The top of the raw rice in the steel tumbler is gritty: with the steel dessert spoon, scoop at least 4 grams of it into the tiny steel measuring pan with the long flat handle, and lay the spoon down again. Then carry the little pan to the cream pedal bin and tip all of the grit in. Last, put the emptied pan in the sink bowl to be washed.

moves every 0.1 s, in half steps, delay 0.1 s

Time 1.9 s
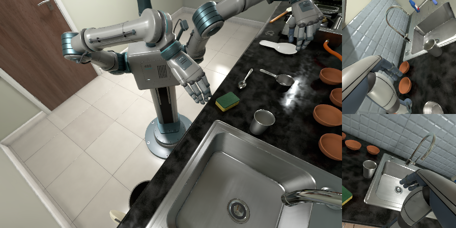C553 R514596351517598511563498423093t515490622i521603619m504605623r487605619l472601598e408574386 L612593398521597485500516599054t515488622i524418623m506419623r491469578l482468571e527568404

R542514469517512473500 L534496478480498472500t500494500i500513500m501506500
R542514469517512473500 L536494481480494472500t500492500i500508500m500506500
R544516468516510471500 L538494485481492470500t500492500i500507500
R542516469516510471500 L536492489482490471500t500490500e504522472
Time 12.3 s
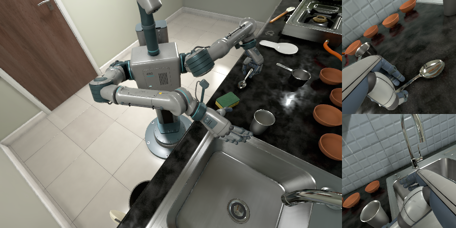C553 R549618329581550531536500407093t515490622i521603619m504605623r487605619l472601598e421610369 L591650423484598492420491560020t515470622i524435623m506435623r491469578l481468571e520598385

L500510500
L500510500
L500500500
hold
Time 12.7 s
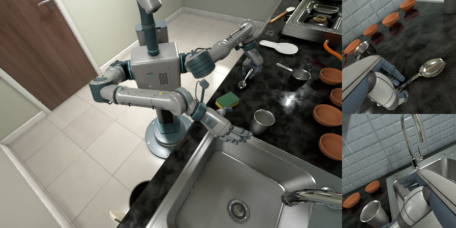C553 R549618329581550531536500407093t515490622i521603619m504605623r487605619l472601598e421610369 L591651423484598492420492559020t515470622i524435623m506435623r491469578l481468571e521599384

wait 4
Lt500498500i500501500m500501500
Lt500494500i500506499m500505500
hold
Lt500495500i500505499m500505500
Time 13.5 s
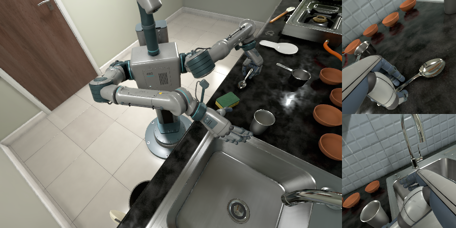C553 R549618329581550531536500407093t515490622i521603619m504605623r487605619l472601598e421610369 L591651423484598492420491559017t515468622i524436623m506436623r491469578l481468571e521599384

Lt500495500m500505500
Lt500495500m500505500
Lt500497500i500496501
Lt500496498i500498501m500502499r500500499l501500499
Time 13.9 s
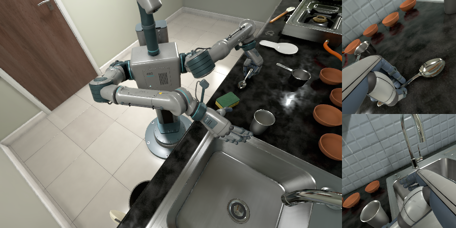C553 R549618329581550531536500407093t515490622i521603619m504605623r487605619l472601598e421610369 L591651423484598492420491559006t515463623i524441622m506442624r491469578l481468571e521599384

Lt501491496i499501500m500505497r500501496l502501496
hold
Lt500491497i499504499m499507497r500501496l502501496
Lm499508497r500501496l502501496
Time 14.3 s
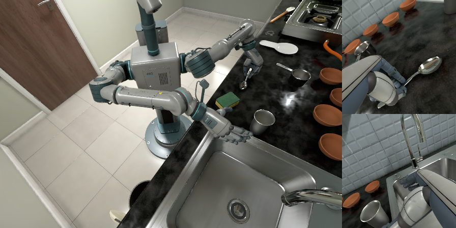C553 R549618329581550531536500407093t515490622i521603619m504605623r487605619l472601598e421610369 L591651423484598492420491559004t516460622i523440622m507442623r492469576l483468567e521599384

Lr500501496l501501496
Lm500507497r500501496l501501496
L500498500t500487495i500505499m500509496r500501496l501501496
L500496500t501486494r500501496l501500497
